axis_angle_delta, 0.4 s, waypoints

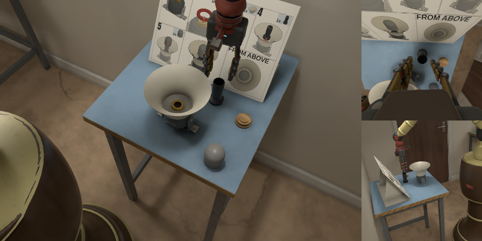R 464 -502 137, 0 0 -100, -21 -98 0, 54. Camera -170 -491 795, 56 9 -83, 17 -99 1

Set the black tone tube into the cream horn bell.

position: -0.1 -0.2 -3.6
